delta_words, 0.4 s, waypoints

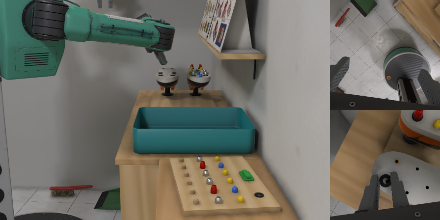R -9 251 1939, 42 87 27, 55 -1 -84, 18. L -299 -6 2098, 0 100 0, 55 0 -84, 110. Base. Camera 431, 0 24 97, 100 0 0

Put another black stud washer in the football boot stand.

R left 1 down 16 near 3 close 18 L right 0 tipaway 0 B500500500
